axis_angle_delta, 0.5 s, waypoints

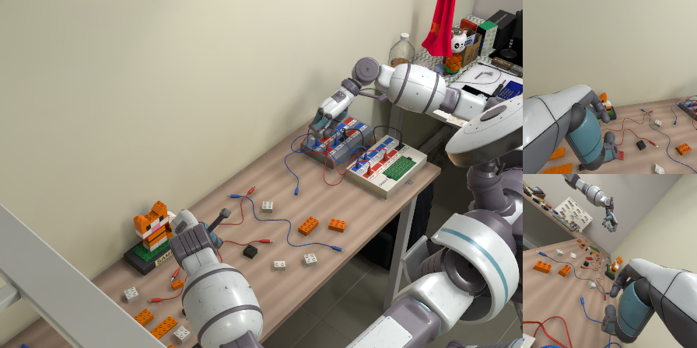R 753 -208 156, 17 36 -92, 6 92 38, 7, tips 24 39 133, 26 79 135, 8 54 93. L 637 399 277, 0 -58 -82, -100 1 0, 10, tips 24 -37 134, 26 -80 135, 8 -54 93. Camera -244 1157 1560, 50 -54 -68, -74 -67 -1

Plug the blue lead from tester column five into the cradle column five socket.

right position: -1.1 6.8 -3.4; rotation: 0.11 0.80 -0.59 34.2; gripper: 0.8; thumb: 0.0 0.0 0.0; index: 0.0 -0.1 -0.1; middle: 0.0 0.0 0.0
left gripper: 1.0; thumb: 0.0 0.1 0.0; index: 0.0 0.0 0.0; middle: 0.0 0.0 0.0
